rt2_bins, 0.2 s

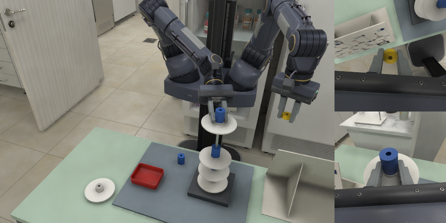R 595 119 325, 87 31 -38, 34 -94 0, 29. L 567 312 356, 0 0 -100, -43 -90 0, 25. Base. Camera 1296 189 824, -78 -27 -56, -32 95 -2

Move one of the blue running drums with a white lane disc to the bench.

0 128 128 144 128 128 128 255 128 128 128 128 128 128 255 128 128 128
